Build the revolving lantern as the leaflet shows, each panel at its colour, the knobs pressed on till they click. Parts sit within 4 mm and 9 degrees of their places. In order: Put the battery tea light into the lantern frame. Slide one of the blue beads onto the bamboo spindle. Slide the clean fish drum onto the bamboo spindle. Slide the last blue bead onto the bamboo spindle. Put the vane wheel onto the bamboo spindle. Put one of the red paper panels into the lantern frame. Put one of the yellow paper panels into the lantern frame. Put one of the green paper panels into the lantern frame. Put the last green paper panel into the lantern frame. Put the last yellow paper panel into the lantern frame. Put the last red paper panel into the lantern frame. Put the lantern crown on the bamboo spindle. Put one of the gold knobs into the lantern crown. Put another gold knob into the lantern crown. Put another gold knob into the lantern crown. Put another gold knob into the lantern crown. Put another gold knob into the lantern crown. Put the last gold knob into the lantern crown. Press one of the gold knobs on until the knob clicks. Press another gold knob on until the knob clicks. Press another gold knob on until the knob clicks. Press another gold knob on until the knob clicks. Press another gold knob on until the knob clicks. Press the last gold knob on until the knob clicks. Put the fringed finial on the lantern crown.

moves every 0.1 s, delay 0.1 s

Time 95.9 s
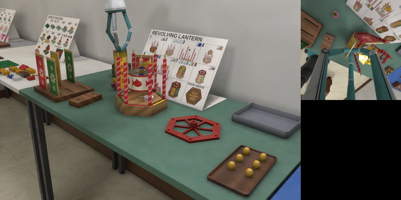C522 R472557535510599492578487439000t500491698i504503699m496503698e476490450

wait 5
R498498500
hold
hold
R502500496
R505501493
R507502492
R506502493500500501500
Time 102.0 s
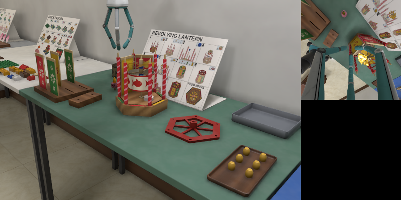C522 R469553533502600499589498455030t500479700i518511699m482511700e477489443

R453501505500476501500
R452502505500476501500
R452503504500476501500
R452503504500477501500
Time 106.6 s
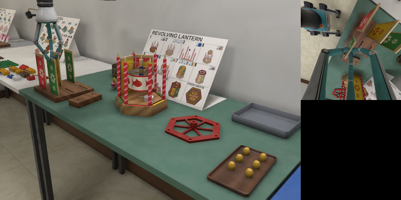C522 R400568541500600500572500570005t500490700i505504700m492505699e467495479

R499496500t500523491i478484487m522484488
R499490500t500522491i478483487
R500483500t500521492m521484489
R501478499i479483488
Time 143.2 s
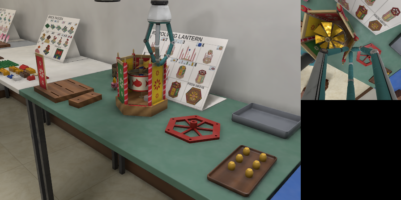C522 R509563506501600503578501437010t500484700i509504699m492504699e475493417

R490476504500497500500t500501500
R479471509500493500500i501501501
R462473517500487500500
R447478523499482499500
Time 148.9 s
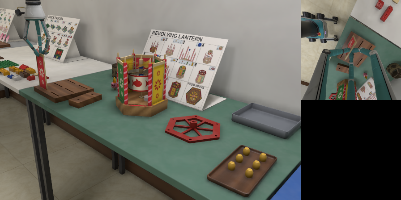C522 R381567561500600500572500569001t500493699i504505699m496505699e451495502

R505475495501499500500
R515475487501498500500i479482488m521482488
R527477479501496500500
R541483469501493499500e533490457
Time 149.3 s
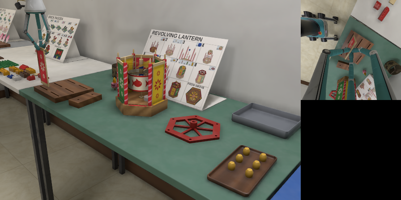C522 R384559559500600501571499570000t500492699i504504699m496504699e453492500

R551488462501492499500
R556491459501491499500
R558494457501491500500i479481488m520481488
R558496457501491499500
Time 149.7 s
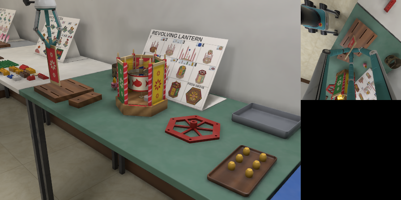C522 R398556549500600503566498575000t500492699i504504699m496504699e464490484

R558496457502491499500
R557496457502491499500
R557496457501490499500
R557497457501490499500i480481488m520480488
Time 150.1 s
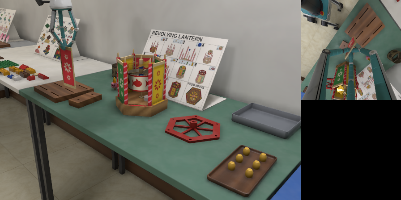C522 R417555535500600505557496582000t500492699i504504699m495504699e474491460

R557497457501491498500
R556497456501491498500
R556496455501491498500
R555497454501491499500
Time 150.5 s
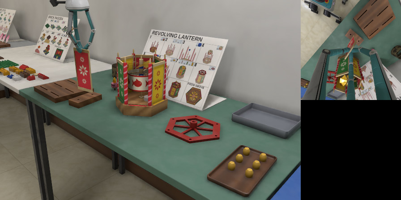C522 R439554519501600507547493588000t500492699i504504699m495504699e477492434

R555497454501490499500i481481488m519480488
R556498455502490498500
R557498457502489498500e483501436
R560500461502488498500e482502446
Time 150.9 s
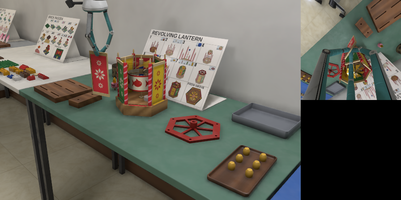C522 R455554506500600509538492592000t500492700i504504699m495503699e473491410

R562502466501487498500e484504458
R562505474501486498500
R559507481501486497500i482481489m518480489
R547507490501489498500
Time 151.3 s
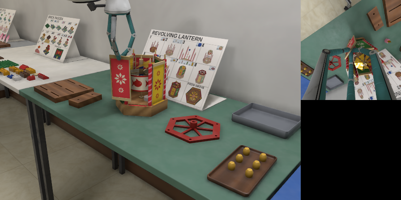C522 R478555493501599511523489597000t500492700i504504699m495503699e467492395

R533506496501492498500
R518503499
hold
hold
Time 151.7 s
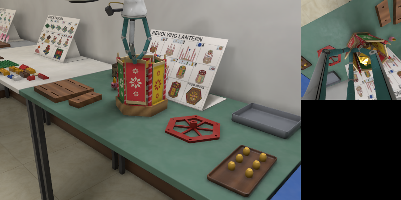C522 R489557491501599512514488598000t500491700i504503699m495503699e467492393

R498498500500500499500
Ri483481489m517480489
hold
hold
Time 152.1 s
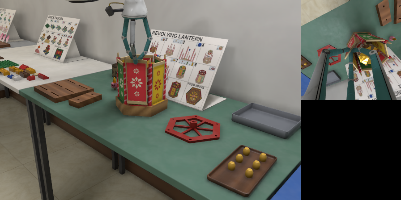C522 R489557491502599512514488598000t500491700i504503699m495503699e467492393

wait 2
R500500503i484481489m516479489
R500502506500499500500
R501502508
R500502508
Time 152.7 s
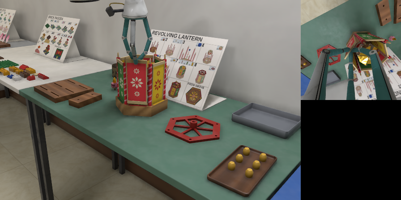C522 R489558493502599512513488598000t500491700i504503699m495503699e467492394

R500501505
hold
Rt500524490i485481490m515479489
hold
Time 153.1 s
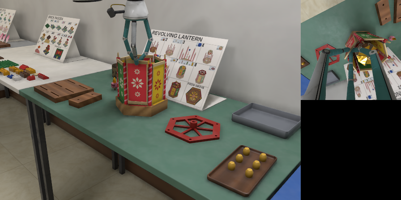C522 R490558494501599512513488598000t500491700i504503699m495503699e468492396

R498498500
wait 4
R499499500500499500500
Ri486480490m514480490
hold
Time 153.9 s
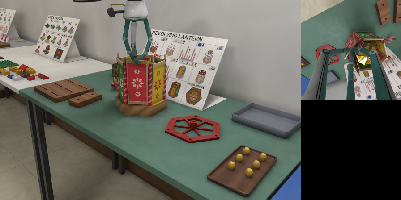C522 R490558494501599512513488598000t500491700i504503699m495502699e468492396

R498499500
R498500500
R498502500
R499503500
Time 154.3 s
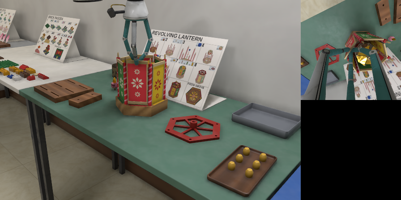C522 R490559495501599512512488599000t500491700i504503699m495502699e468492396

R499503500
hold
hold
hold
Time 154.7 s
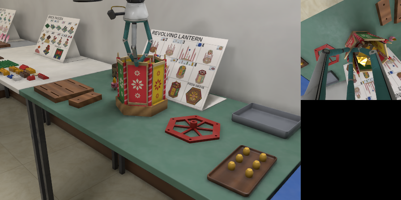C522 R490560495501599512512488599000t500491700i504503699m495502699e468492396

R498500502499500500500
R498500505497499500500
R498501509494499500500
R499502512493500500500
R499503513492500500500
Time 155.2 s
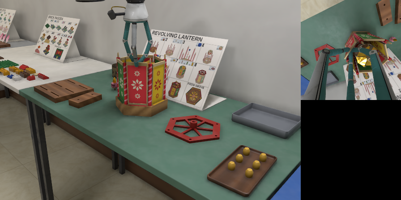C522 R490560496501600509511491599000t500491700i504503699m495502699e469492399

R499503513492500500500
R499503510494500500500
R498504506496500500500
R498503502
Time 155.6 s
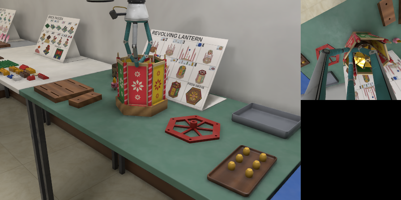C522 R490562500501600501512499599000t500491700i504503699m495502699e473493409

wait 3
Rt500513495i493490496m507490496
Rt500501500i500500501m501500500
R499498500t500499500i501501500m499500500
Rt500499500i501501500m499501500
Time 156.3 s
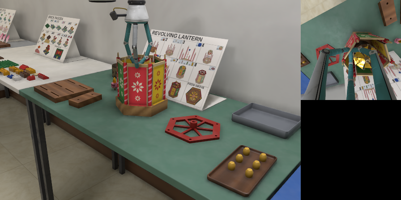C522 R490563500501600499512501599003t500489700i505504700m494503699e473493410

Rt500498499i502500499m498500499
R499497499t500498500i503501500m497501500
R498492499t500495500i507503500m493503500
R498483499t500497500m495503501
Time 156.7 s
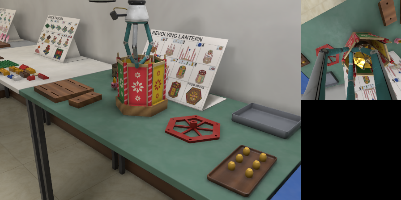C522 R490563500500600499512501599007t500487700i507504699m492504699e473493410

R498467499t500499499
R499452500
R499442499501500500500t500501500
R499440500
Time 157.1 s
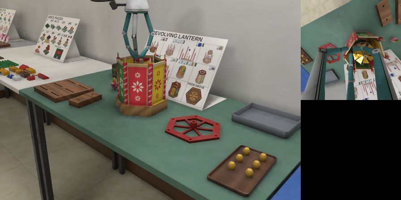C522 R490555500501600499512501599017t500484699i513507699m487507700e473492410

R498450499
R498463499500500501500
R498479499
hold
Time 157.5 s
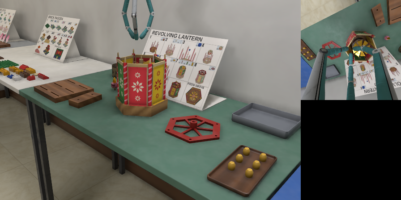C522 R490537500500600500512500599017t500485699i513507699m487507700e474490413

hold
R499498500
hold
hold
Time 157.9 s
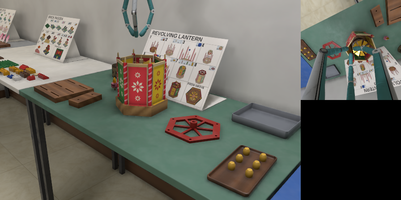C522 R490536500500600500512500599017t500485699i513507699m487507700e474490413

B499496500
B498486500
B496472500
B494458501
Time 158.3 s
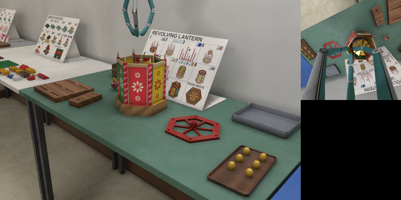C522 R491535499500600500511500599017t500485699i513507699m487507700e476490413

B492449501
B492447501
B493451500
B494461500
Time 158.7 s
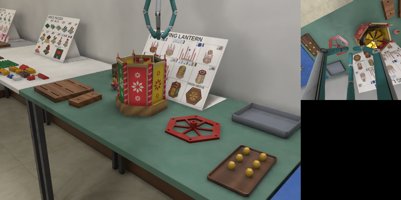C522 R511536488499600500511500599017t500485699i513507699m487507700e492490403

B496475500
B498490500
hold
hold
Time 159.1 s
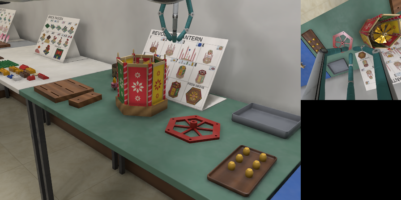C522 R520536483499600500511500599017t500485699i513507699m487507700e503490397

hold
hold
hold
hold
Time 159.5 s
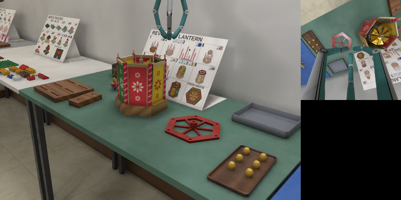C522 R517535484500600500511500599017t500485699i513507699m487507700e502490398

hold
hold
hold
hold
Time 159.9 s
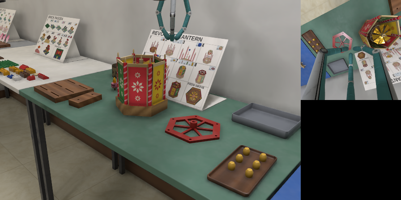C522 R519536484500600500511500599017t500485699i513507699m487507700e503490397

R500504498t500494500i505503500m495503500
R503511496t500489500i510506500m490506500
R508525493t500487500i512507500m488507500
R511537491500499500500t500492500
